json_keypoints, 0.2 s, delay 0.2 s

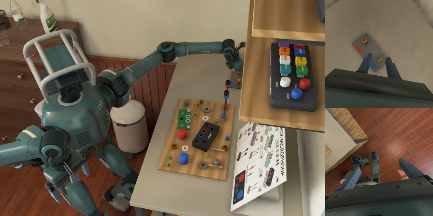R 321 -265 276, 0 0 -100, 0 -100 0, 110. L 404 781 85, 20 39 -90, 89 -45 0, 41. Base. Camera 931 -518 1152, -46 55 -69, 80 59 -6
{"right": {"points": [321.4, -264.9, 396.2, 321.5, -199.7, 276.3, 321.4, -329.7, 276.1]}, "left": {"points": [381.1, 733.8, 192.8, 431.4, 766.9, 84.7, 377.5, 794.4, 84.9]}, "base": [0.0, 0.0, 0.000]}

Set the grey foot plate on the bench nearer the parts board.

{"right": {"points": [321.2, -264.8, 396.2, 321.3, -199.7, 276.3, 321.3, -329.7, 276.2]}, "left": {"points": [382.5, 731.5, 190.7, 433.2, 764.4, 82.7, 379.3, 792.0, 82.8]}}
